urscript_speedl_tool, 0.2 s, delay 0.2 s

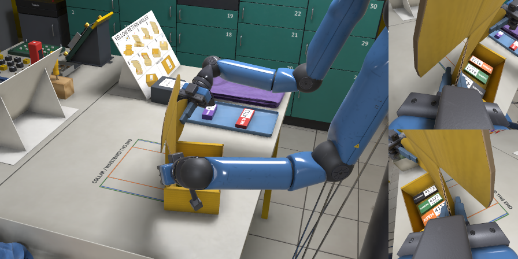R -28 717 1270, -48 54 -70, -82 1 57, 12. L -55 717 983, -34 53 77, 91 -1 41, 13. Base. Camera 877, 1 51 86, 100 -2 0

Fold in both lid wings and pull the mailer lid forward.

speedl(in_tool([0.004, -0.041, 0.000, -0.88, -0.28, 0.69]), a=5) # right
rq_move(223) # right
speedl(in_tool([0.003, 0.041, 0.006, 0.89, -0.28, -0.67]), a=5) # left
rq_move(222) # left
set_base([0.000, 0.000, 0.00])
